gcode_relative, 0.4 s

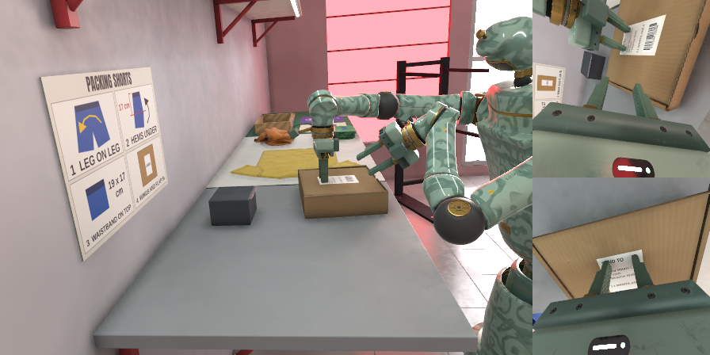R 657 -74 77, 1 0 -100, 9 -100 0, 36. L 544 29 139, 79 -27 -55, -58 -5 -81, 43. Base. Camera 690 1085 435, 12 -95 -29, -99 -10 -7

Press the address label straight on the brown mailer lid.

T2 G91 G1 X5.3 Y40.4 Z16.1 A0.2 B-0.1 C0.2 S51.3
